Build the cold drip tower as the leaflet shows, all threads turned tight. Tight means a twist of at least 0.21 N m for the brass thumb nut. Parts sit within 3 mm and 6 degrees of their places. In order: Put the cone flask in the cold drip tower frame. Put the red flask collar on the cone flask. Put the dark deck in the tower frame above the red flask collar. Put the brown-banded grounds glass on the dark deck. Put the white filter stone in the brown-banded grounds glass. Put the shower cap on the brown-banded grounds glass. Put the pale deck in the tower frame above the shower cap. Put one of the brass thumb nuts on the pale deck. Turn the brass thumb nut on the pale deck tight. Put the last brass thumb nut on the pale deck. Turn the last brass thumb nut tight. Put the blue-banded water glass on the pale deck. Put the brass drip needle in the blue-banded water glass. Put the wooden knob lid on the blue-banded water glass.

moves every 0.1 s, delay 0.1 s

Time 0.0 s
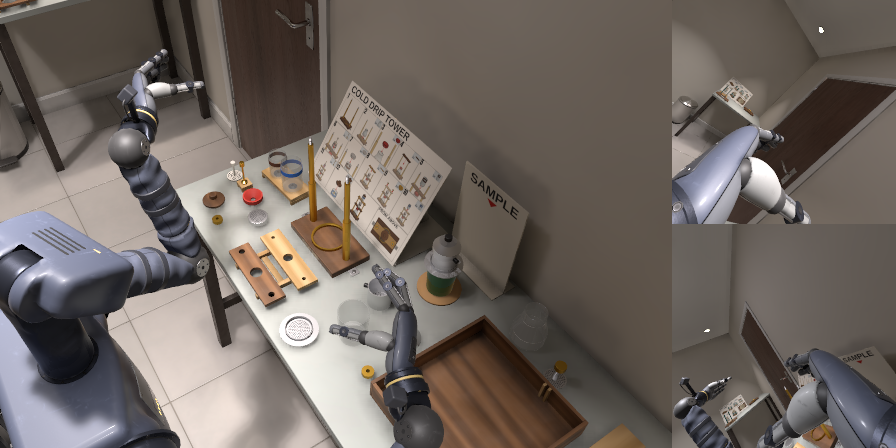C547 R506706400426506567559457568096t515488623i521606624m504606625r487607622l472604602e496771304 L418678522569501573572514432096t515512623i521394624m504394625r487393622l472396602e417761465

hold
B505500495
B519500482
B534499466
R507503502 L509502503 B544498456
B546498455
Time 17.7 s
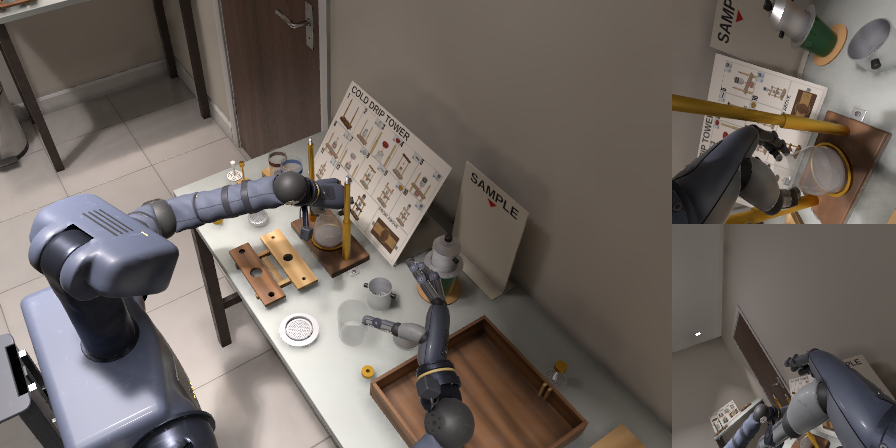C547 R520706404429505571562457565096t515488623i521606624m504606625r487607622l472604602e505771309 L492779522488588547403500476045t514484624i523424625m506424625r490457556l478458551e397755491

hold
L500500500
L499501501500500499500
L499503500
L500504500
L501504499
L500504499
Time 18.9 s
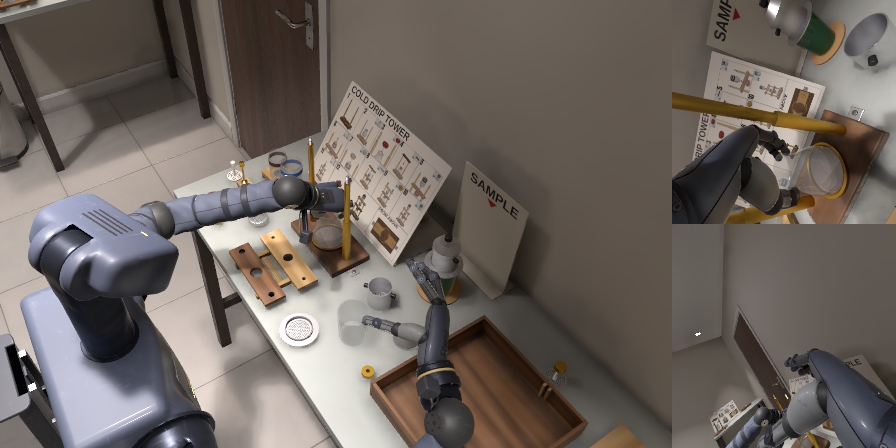C547 R520706404429505571562457565096t515488623i521606624m504606625r487607622l472604602e505771309 L492782522489588547403501476045t514484624i523424625m506424625r490457556l478458551e396756490

hold
L500502500t501491499i499505500m500504499
Lt499500500i499500500m499500500
Lt500502500i500499500m499499500
Lt500503500i500497500m500498500
Lt500503500i500496500m500496500
Lt501507500i500492500m500492500r500501502l500501501
Lt501511500i500489500m500488500r500500504l501503503
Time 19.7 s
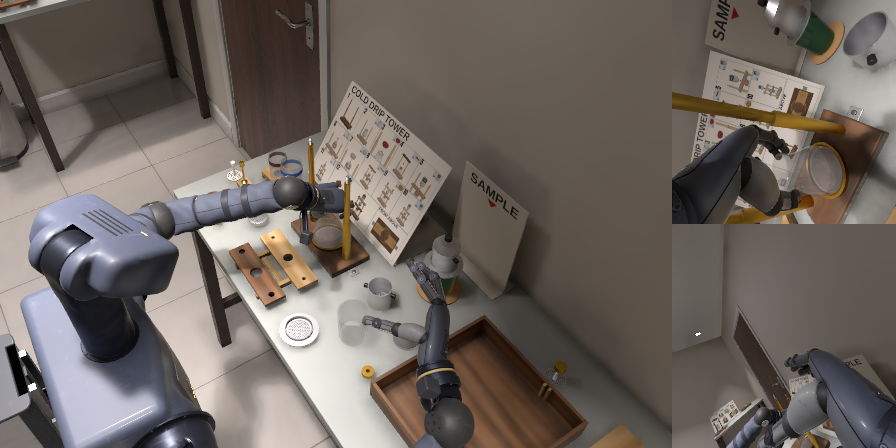C547 R520706404429505571562457565096t515488623i521606624m504606625r487607622l472604602e505771309 L492783522489588547403501476053t513488624i523419625m506420625r490457556l478458551e396756490

Lt501509500m500491500r500501505l501502505
Lt501505500r500503505
Lr500503504l500500502
L500494500r500502503l500499503
L500486500r500500502
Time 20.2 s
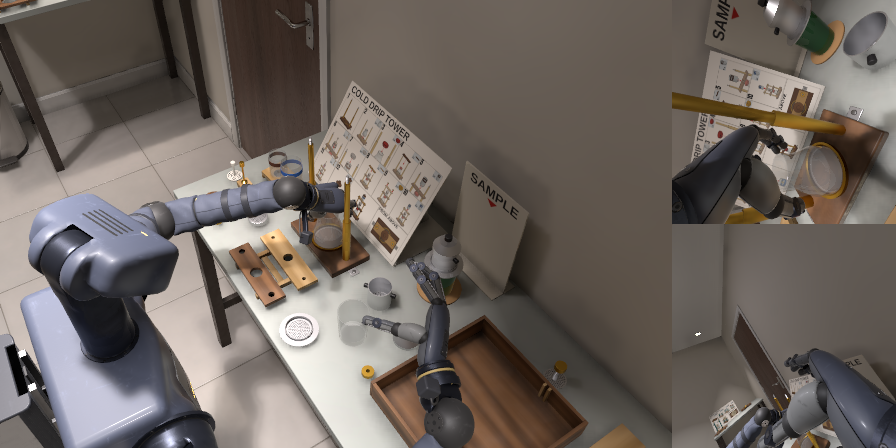C547 R520706404429505571562457565096t515488623i521606624m504606625r487607622l472604602e506771309 L492783522489588547403501476073t515497624i523409625m506409625r490460563l479461556e396756490

L497479499r500500502l500500503
L494475499499499500500
L484475499r500500501
L471479498499498500500
L458484500498496500500
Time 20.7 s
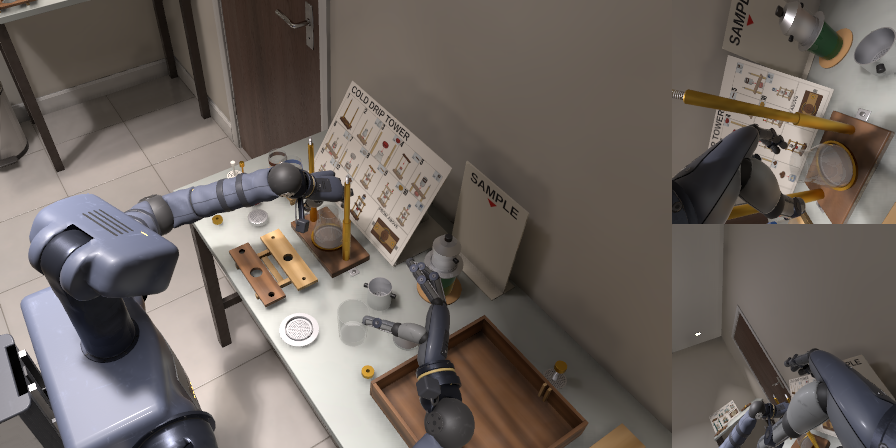C547 R520706404429505571562457565096t515488623i521606624m504606625r487607622l472604602e505771309 L487771522489588546403501475073t515497624i523409625m506409625r490460565l478461559e391751493

L449488504497495499500
L448491511497495499500
L454494518497495500500
L461498526497495500500
L466501535497495500500e466464500
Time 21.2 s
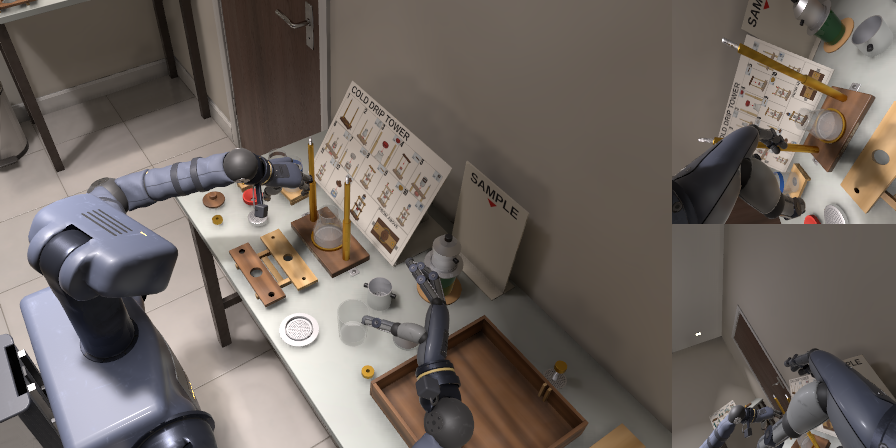C547 R520706404429505571562457565096t515488623i521606624m504606625r487607622l472604602e505771309 L462766527486590541406501466073t515497624i523409625m506409625r490460566l478461559e365737495

L469504544498495499500
L472509551498494499500
L475515551497494499500
L478522545497495499500
L481525535498496500500
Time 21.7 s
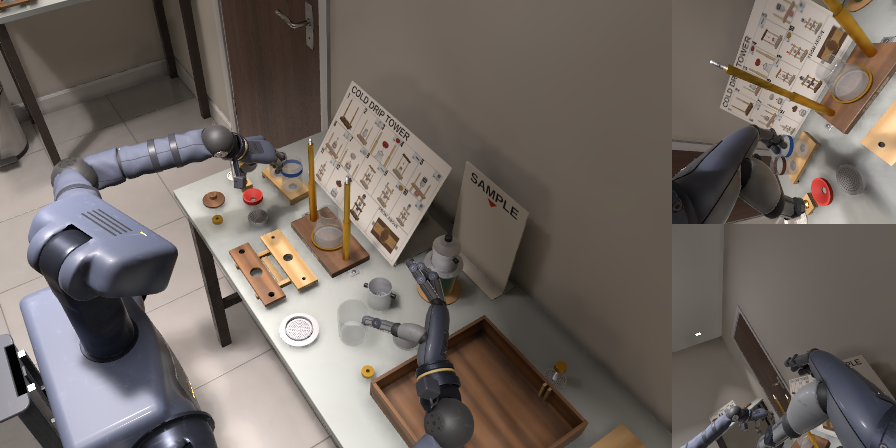C547 R520706404429505571562457565096t515488623i521606624m504606625r487607622l472604602e505771309 L446771551484593534410501457073t515497624i523409625m506409625r490460566l478461559e358728494

L485525524499497500500
L490519514500498500500
L495509505
hold
hold
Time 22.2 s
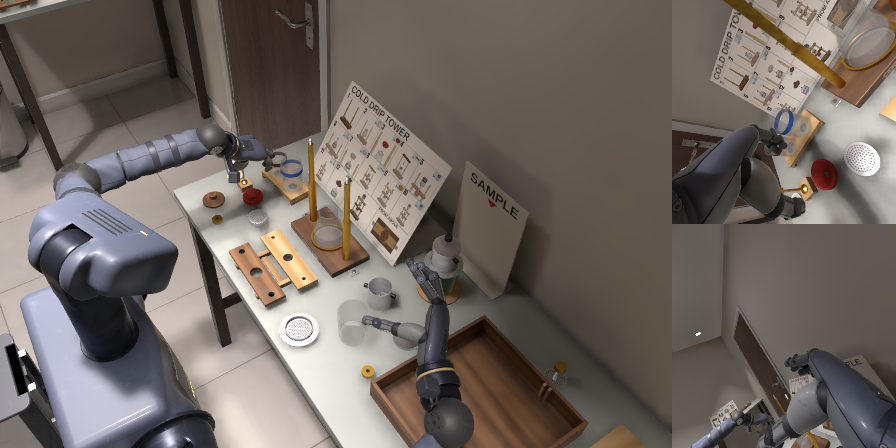C547 R520706404429506571562457565096t515488623i521606624m504606625r487607622l472604602e505771309 L440780561483593532412500453073t515497624i523409625m506409625r490460566l478461559e358731494

hold
L500500500
hold
L500495501
L500486502
L499481506
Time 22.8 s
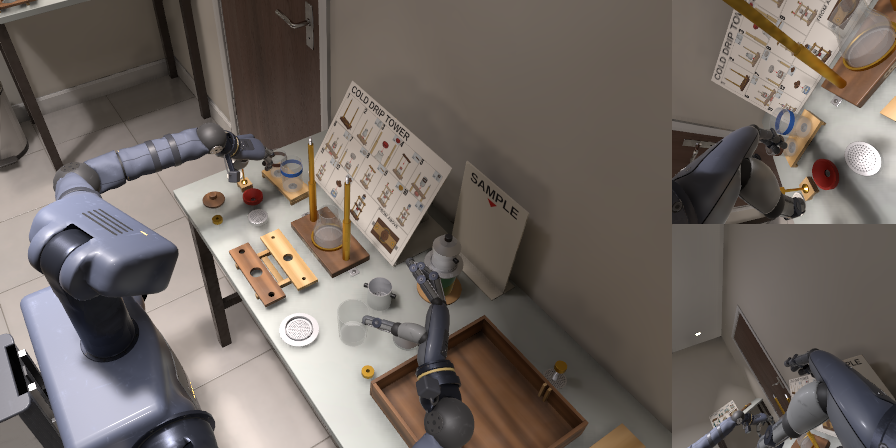C547 R520706404429505571562457565096t515488623i521606624m504606625r487607622l472604602e505771309 L440778561483593532412500453073t515497624i523409625m506409625r490460566l478461559e358730494

L496481513
L491488518500499500500
L487497519
L487508513
L491516504
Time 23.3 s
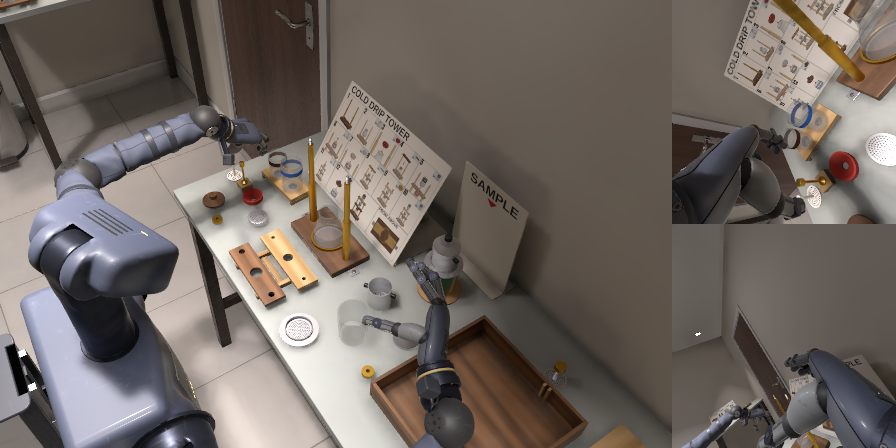C547 R520706404429505571562457565096t515488623i521606624m504606625r487607622l472604602e505771309 L435774569483593532412500452073t515497624i523409625m506409625r490460566l478461559e359728494

L499525495
L507532488499499499500
L510537485
L510536486
L507532490
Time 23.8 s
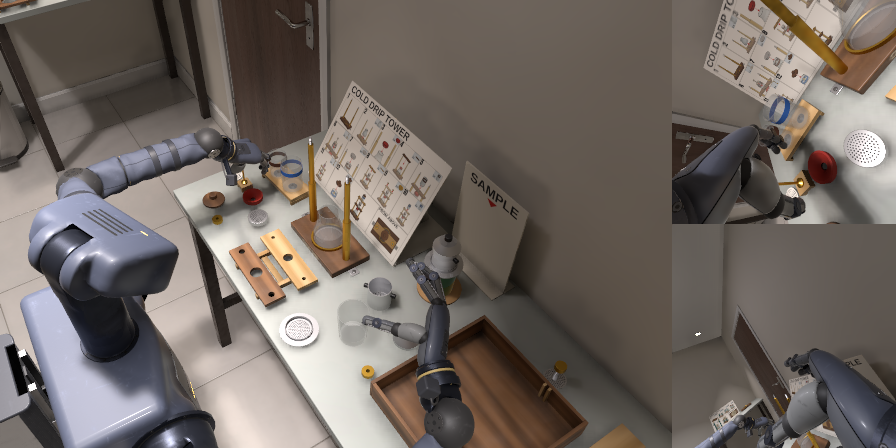C547 R520706404429505571562457565096t515488623i521606624m504606625r487607622l472604602e505771309 L437791563483594531412500452073t515497624i523409625m506409625r490460566l478461559e359736492

L504525495
L501516499
L500506500
hold
hold
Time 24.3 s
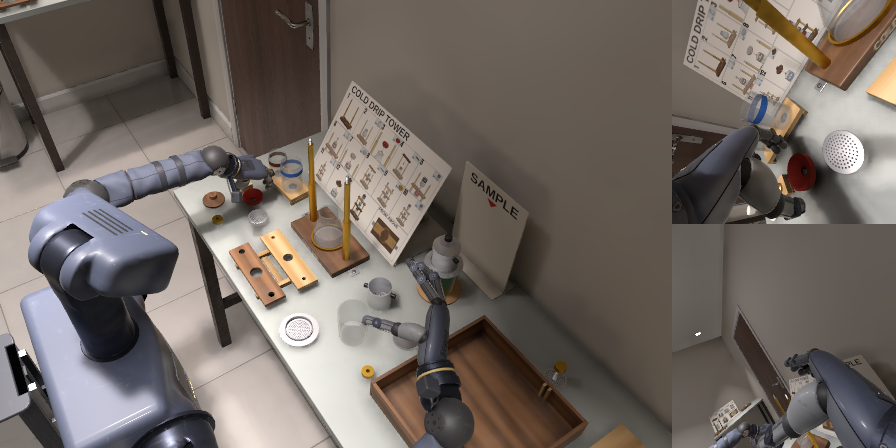C547 R520706404429505571562457565096t515488623i521606624m504606625r487607622l472604602e505771309 L438798562483594531412500452073t515497624i523409625m506409625r490460566l478461559e361741491

hold
L500507500
L500514499
L500516499
L500513500
L500507500
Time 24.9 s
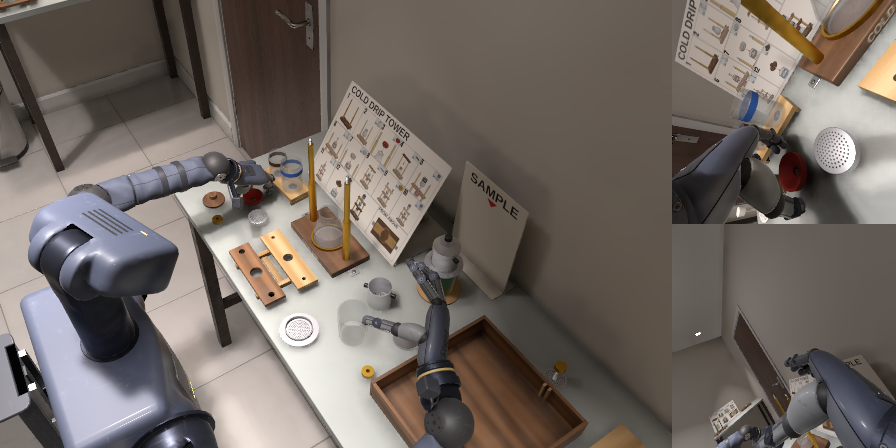C547 R520706404429505571562457565096t515488623i521606624m504606625r487607622l472604602e505771309 L438804562483594531412500452073t515497624i523409625m506409625r490460566l478461559e362744490

hold
hold
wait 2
Lt500496500i500504500m500504500
Lt500495500i500505500m500505500
Lm500505500
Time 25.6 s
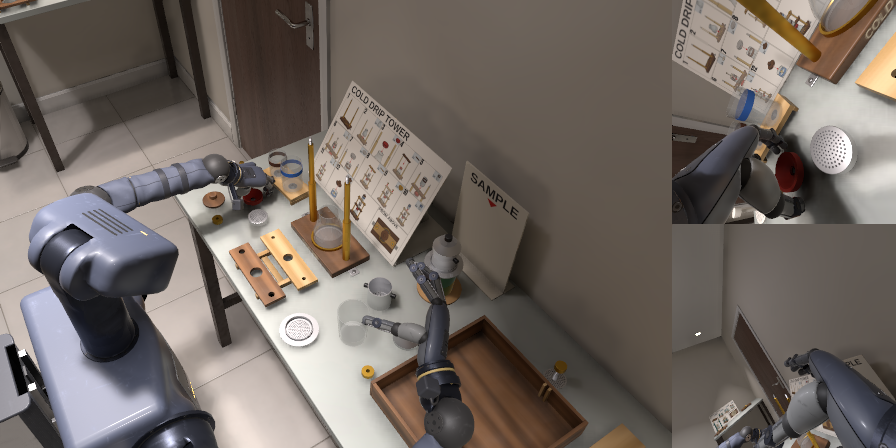C547 R520706404429505571562457565096t515488623i521606624m504606625r487607622l472604602e505771309 L438805562483594531412500452067t515495624i523413625m506412625r490460566l478461559e362744490

Lt500496500i500505500m500505500
Lt500496500i500505500m500505500
Lt500496500i501505500m500505500
Lt500496500i501505500m500505500
Lt500496500i500505500m500505500
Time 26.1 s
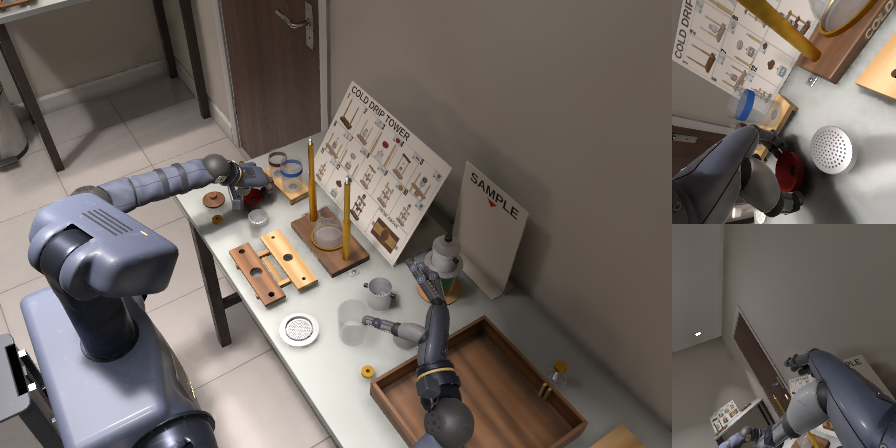C547 R520706404429505571562457565096t515488623i521606624m504606625r487607622l472604602e505771309 L438805562483594531412500452054t515489624i524420625m506420625r490460566l478461559e362744490

Lt500496500i500505500m500505500
Lt500501500i500505500m501500500
Lt500494500i500502500m500502499
Lt501487498i499504499m500505498r500499498l501500498
L500499500t501480498i499506499m500508498r500500497
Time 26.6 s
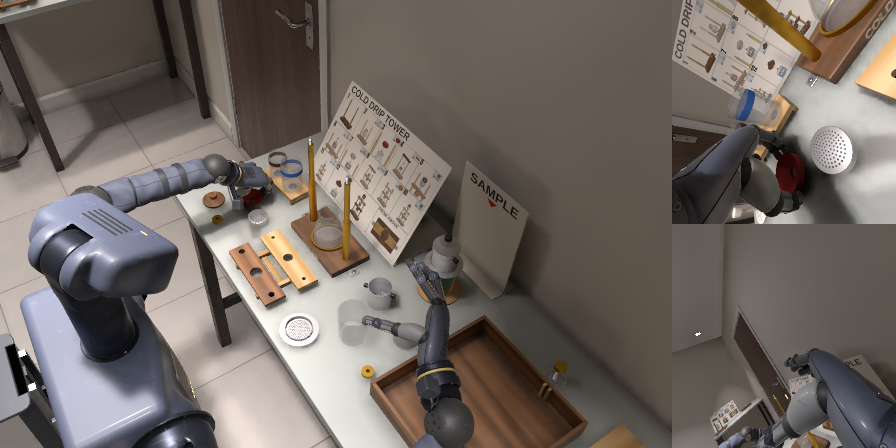C547 R520706404429505571562457565096t515488623i521606624m504606625r487607622l472604602e505771309 L438805562483594531412500452050t515488624i524423626m506422625r490460565l479461559e362744490

L500493500t501482498i499508499l501500497
L501485498t501482498i499510499m500510498r500500497
L506477492500501500500r500500497l500500498
L512471484500502501500r500500497l500500498
L520465474500504500500
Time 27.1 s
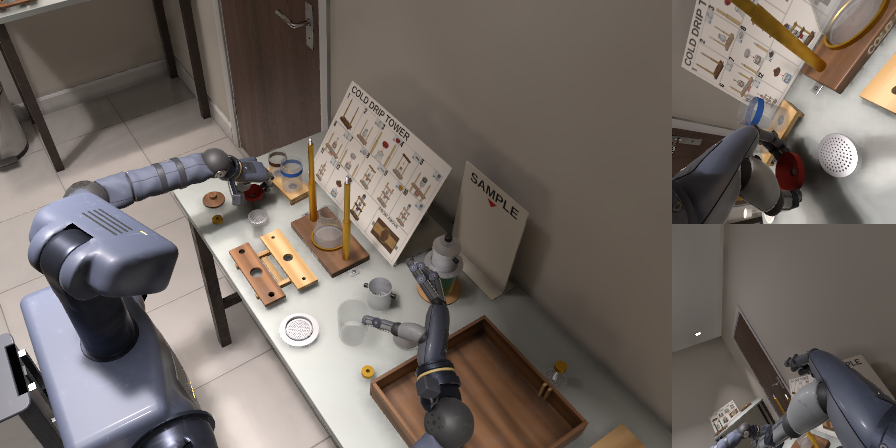C547 R520706404429505571562457565096t515488623i521606624m504606625r487607622l472604602e505771309 L441796559483593531412500453049t515487625i524423625m506423625r490460561l479461555e360740491

L527463465500505500500r500500497l500499498
L531465458500506500500
L532468455500506500500r500499498l500499498
L533471453499506500500
L535475453499507500500
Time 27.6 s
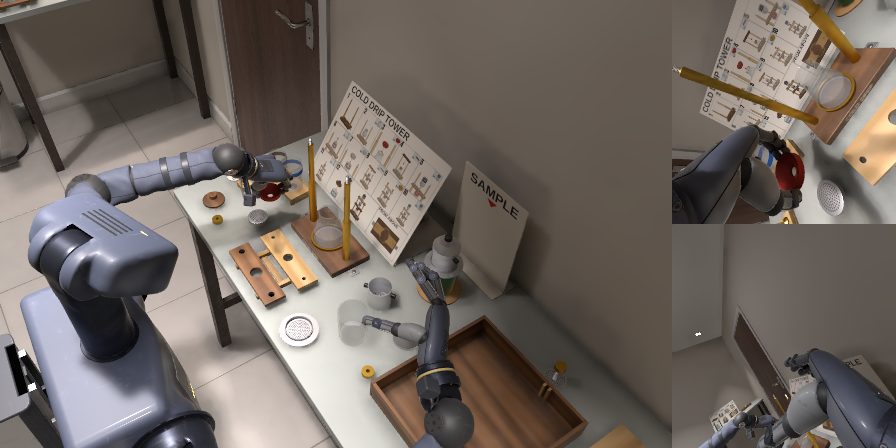C547 R520706404429505571562457565096t515488623i521606624m504606625r487607622l472604602e505771309 L458777537487593533407500463049t515487625i524423626m506423625r491460558l479459552e364739493

L539479460500507500500t500482497r499499499l500499499
L543482469500506500500
L548486480500505500500
L550490490500504500500r500498499
L544497497500504500500
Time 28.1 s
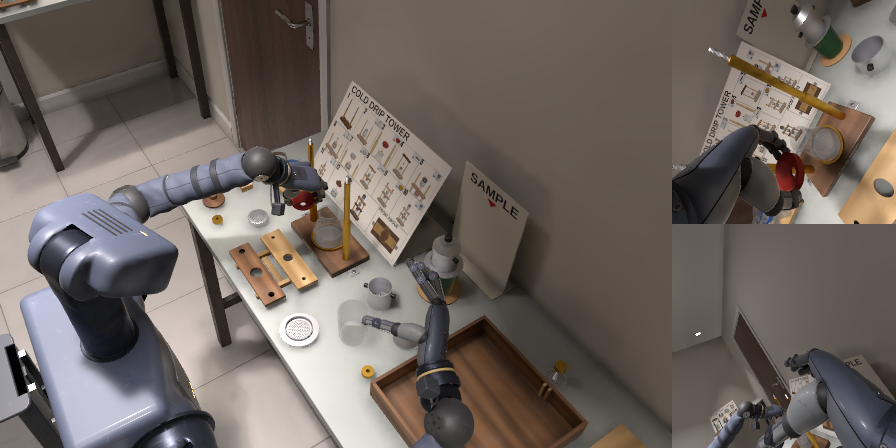C547 R520706404429505571562457565096t515488623i521606624m504606625r487607622l472604602e505771309 L482769522490593534404500473049t515487624i524423626m506423625r490458556l478458551e389749494

L534503500500503500500
L519510501
L507514501500501499500
L501511500
L500504500
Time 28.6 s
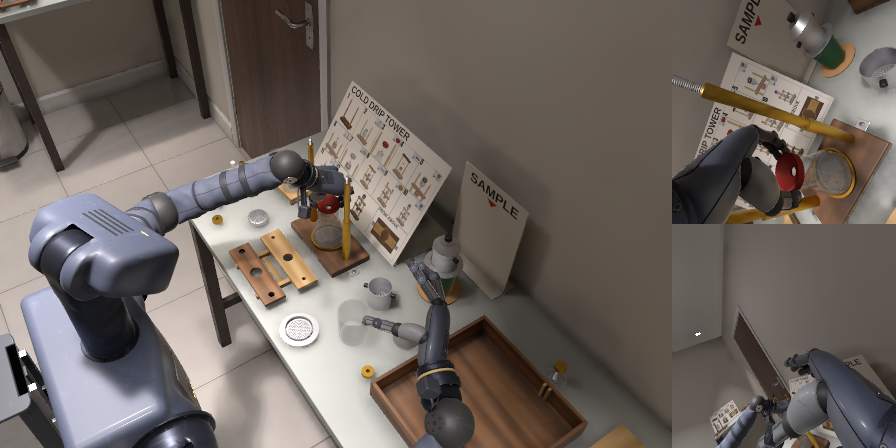C547 R520706404429506571562457565096t515488623i521606624m504606625r487607622l472604602e505771309 L492773523491593534403500476049t515487624i524423626m506423625r490457556l478458551e398752493

hold
hold
hold
hold
L500500500499500500500
L501501501497500501500
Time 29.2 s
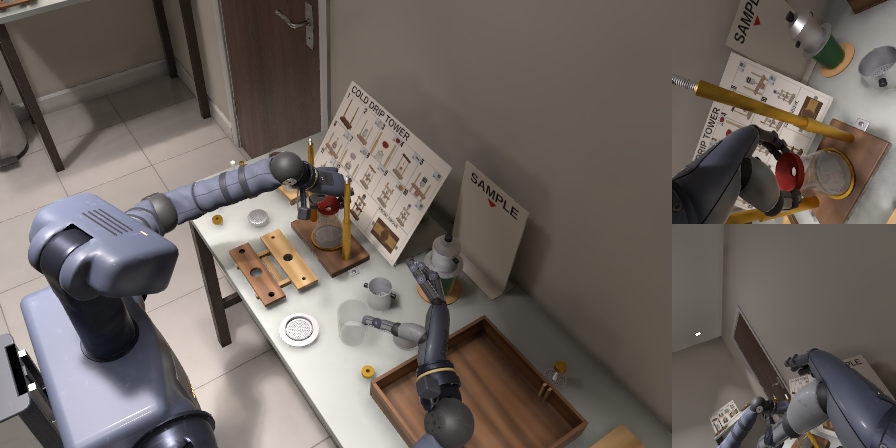C547 R520706404429505571562457565096t515488623i521606624m504606625r487607622l472604602e505771309 L492773523491594534403500476049t515487624i524423626m506423625r490457556l478458551e398752493

L501502502496500501500
L500504501
L500505500
L500505500
L500505500
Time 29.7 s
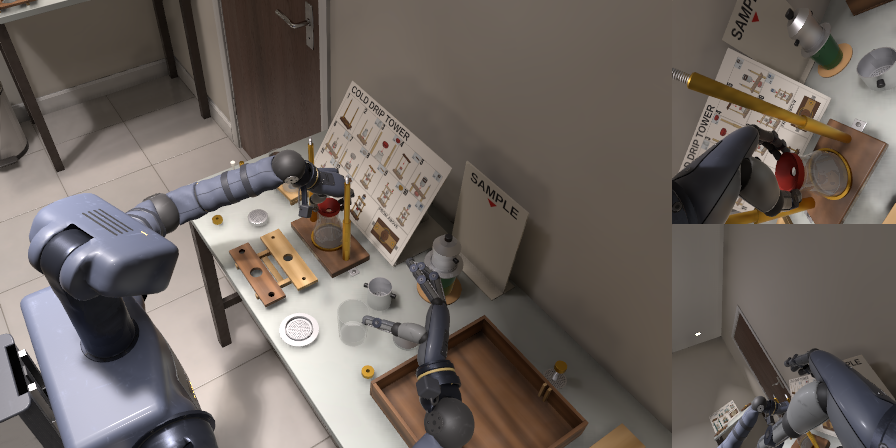C547 R520706404429505571562457565096t515488623i521606624m504606625r487607622l472604602e505771309 L492775523491595531403498476049t515487624i524423626m506423625r490457556l478458551e398752493

L500506500
L500505500
hold
hold
Lt501491499i499505499m500504499
Lt501500500i500501500m500501500
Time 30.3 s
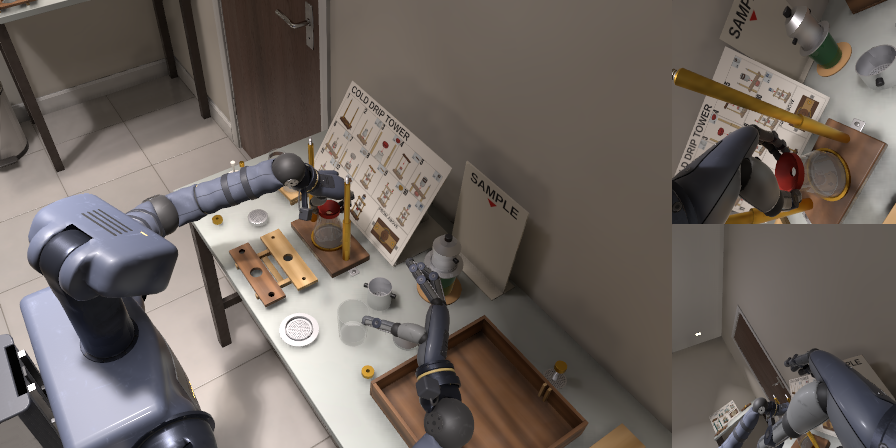C547 R520706404429505571562457565096t515488623i521606624m504606625r487607622l472604602e505771309 L493777523491595531403499476049t515487624i524423625m506423625r490457556l478458551e398753492

Lt500501500i500498500m500498500
Lt500502500i500497500m500497500
Lt500503500i500496500m500496500
Lt500507500i500491500m500492500r500501502l500501501
Lt500505500r500503503l500502504
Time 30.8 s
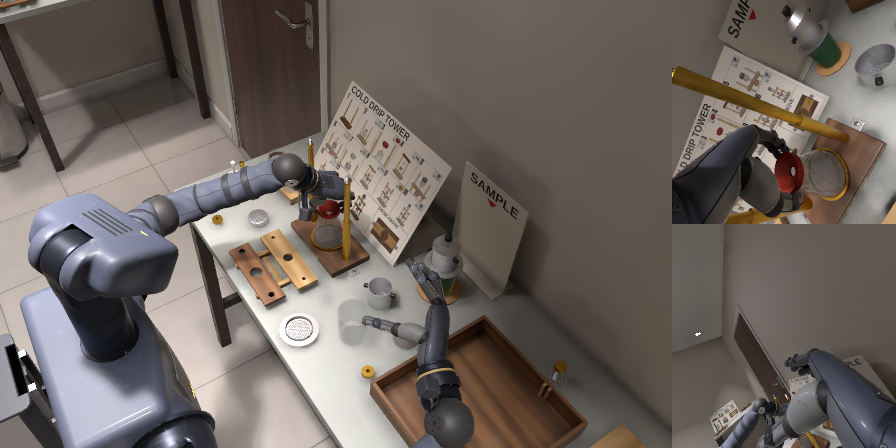C547 R520706404429505571562457565096t515488623i521606624m504606625r487607622l472604602e505771309 L492777523491595531403498476056t515491624i524419625m506419625r490457556l478458551e398753492

Lm500495500r500502506l500501503
Lm500498500r500501504l501501505
Lr500500503l501501504
L500495500t500499500r500500502l501501504
L500487500r500500502l500500502
